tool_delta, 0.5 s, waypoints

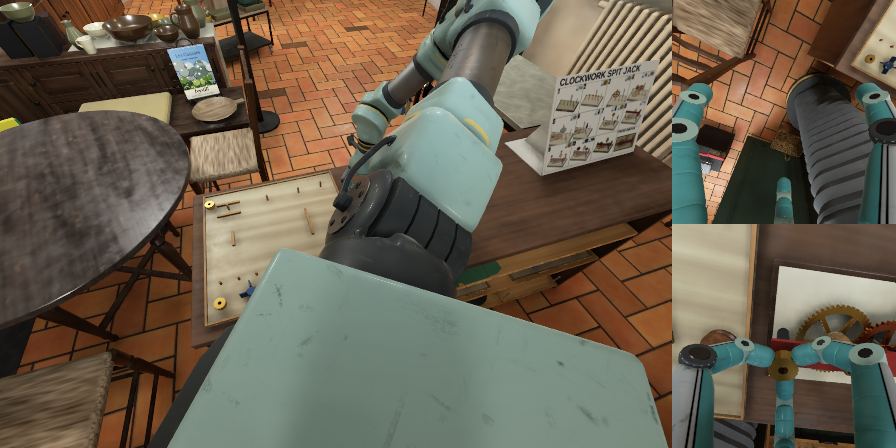R 82 571 547, 0 100 0, 100 0 -5, 20, tips 0 -18 131, 16 7 132, -15 10 132. L -457 280 20, 0 100 0, 32 0 95, 142, tips 0 82 147, 71 -41 147, -71 -41 147. Base. Head -71 53. Camera 654, 0 80 60, 100 0 0

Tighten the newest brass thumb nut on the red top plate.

R499500500500500645485t500505497i489496493m510493493 L500500500500500500500 B500500500
